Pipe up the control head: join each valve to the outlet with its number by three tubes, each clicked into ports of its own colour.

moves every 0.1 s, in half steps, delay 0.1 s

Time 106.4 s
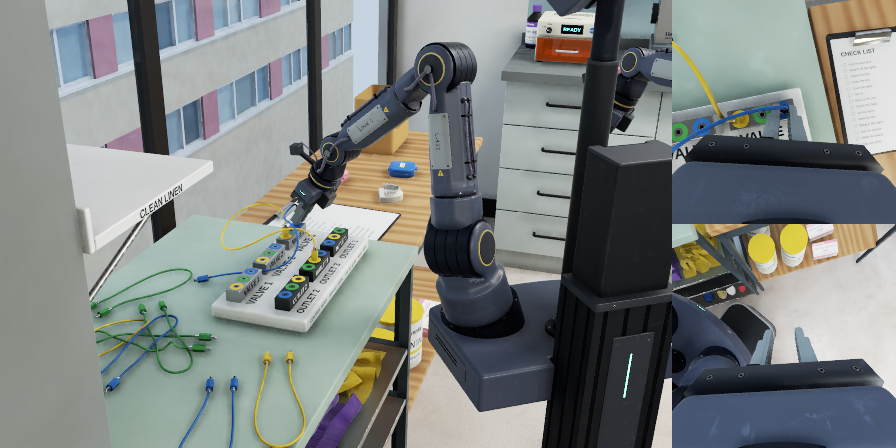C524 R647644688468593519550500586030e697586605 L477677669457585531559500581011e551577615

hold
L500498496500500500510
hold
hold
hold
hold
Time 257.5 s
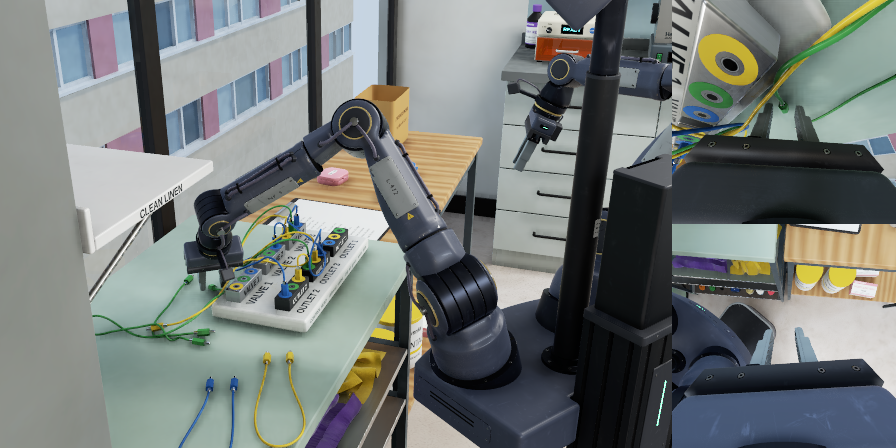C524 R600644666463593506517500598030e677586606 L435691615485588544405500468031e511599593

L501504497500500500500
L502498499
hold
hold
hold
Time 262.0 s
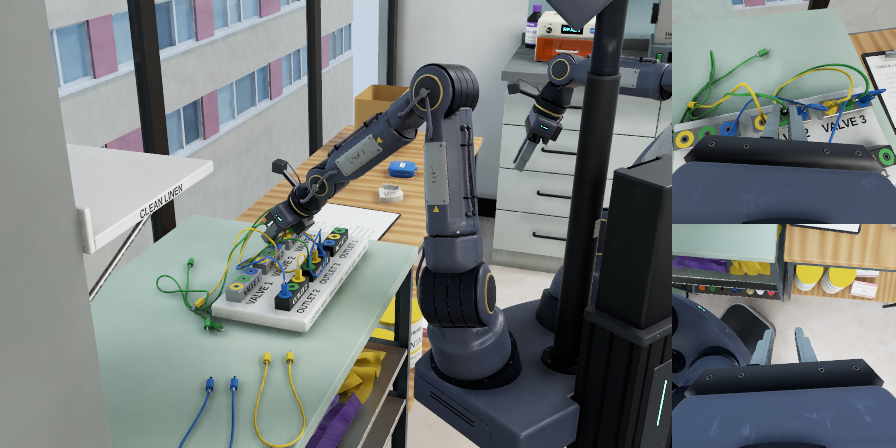C524 R601644666463593506517500598030e677586606 L463671633444572541559500581011e545578573

hold
L498486496
L498474494
L500468496
L502472499
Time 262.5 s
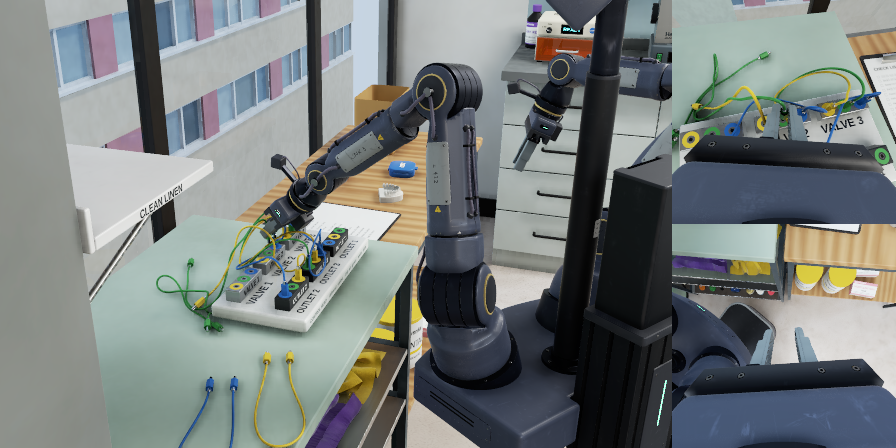C524 R600644666463593506517500598030e677586606 L463667632444572541559500581011e546578572

L504480505
L503488507
L502496506
hold
hold
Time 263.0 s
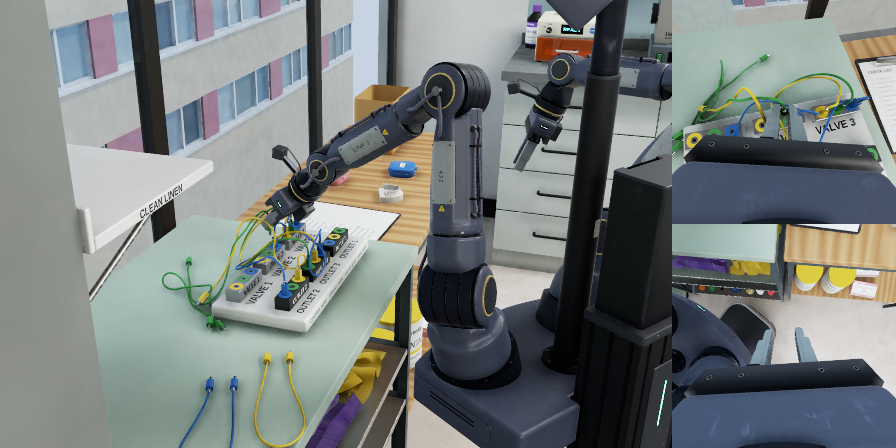C524 R601644666463593506517500598030e677586606 L463664634444572541559500581011e549578572

hold
hold
hold
L502500504
L505504507
L506512504
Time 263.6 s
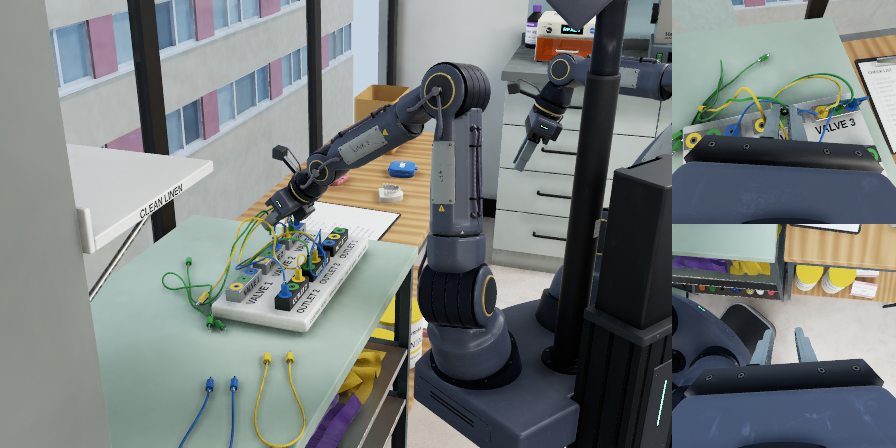C524 R601644666463593506517500598030e677586606 L463664634444572541559500581011e549578572

L504520500
L502524499
L501524497
L500522496
L500518494
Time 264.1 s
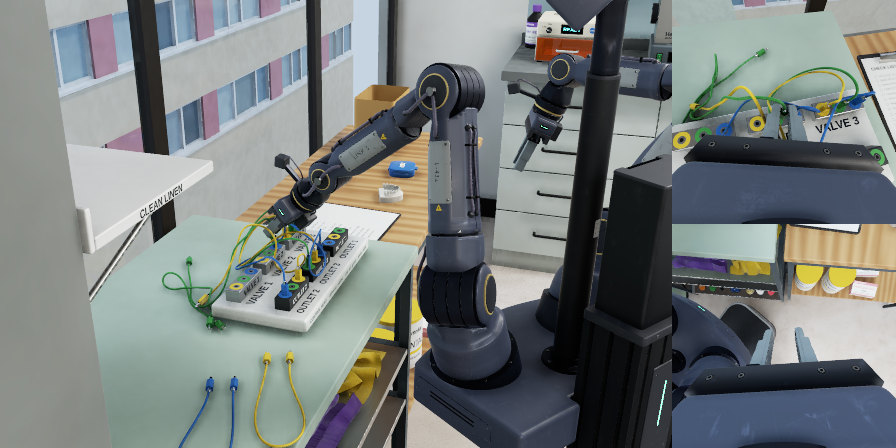C524 R601644666463593506517500598030e677586606 L464669635444572541559500581011e547579575

L497514493
L496510491
L496504491
L495502489
L495502489
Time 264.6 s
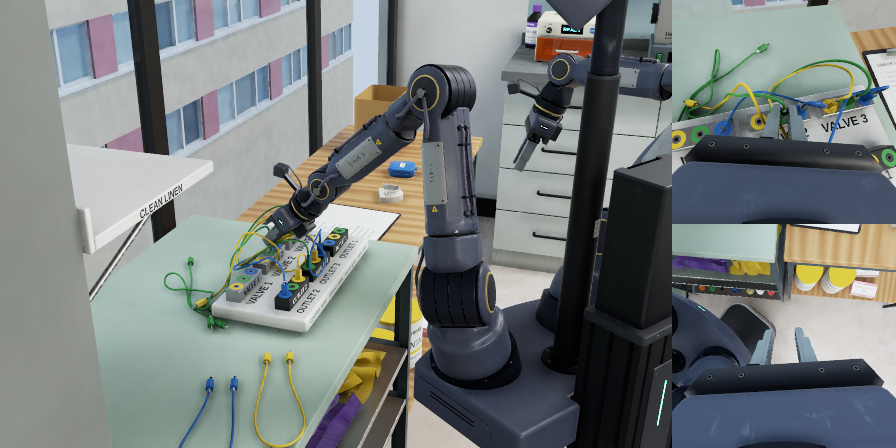C524 R601644666463593506517500598030e677586606 L463673633444572541559500581011e544579575

hold
hold
hold
hold
L502504499499500498500
